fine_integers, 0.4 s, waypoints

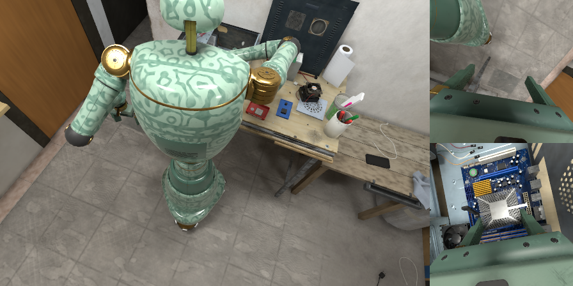R 447 -116 957, 46 -9 -88, -19 -98 0, 75. L 116 370 835, -1 -1 -100, 1 100 -1, 110. Base. Camera -550 -116 1934, 49 0 -87, 14 -99 8
44717,-11612,95678,29881,-2859,7389,7538,11574,37035,83450,-125,-31356,203,11000,0,0,0

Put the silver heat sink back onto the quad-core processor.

44675,-11723,95230,29883,-2854,7432,6536,11566,37037,83451,-125,-31357,205,11000,-1,-3,4
